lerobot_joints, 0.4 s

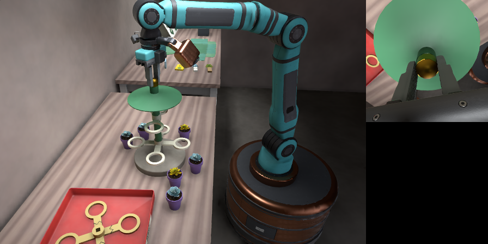R joints -7 5 79 0 96 -129, 701 80 366, 0 0 -100, -70 -72 0, 30. Base. Camera 779 913 747, -18 -81 -56, -97 22 -1
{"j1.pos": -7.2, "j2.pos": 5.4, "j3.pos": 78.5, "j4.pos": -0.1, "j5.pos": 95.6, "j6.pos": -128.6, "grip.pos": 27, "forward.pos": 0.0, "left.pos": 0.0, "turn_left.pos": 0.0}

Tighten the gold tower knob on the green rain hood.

{"j1.pos": -7.2, "j2.pos": 5.4, "j3.pos": 79.1, "j4.pos": -0.1, "j5.pos": 95.2, "j6.pos": -106.1, "grip.pos": 1, "forward.pos": 0.0, "left.pos": 0.0, "turn_left.pos": 0.0}
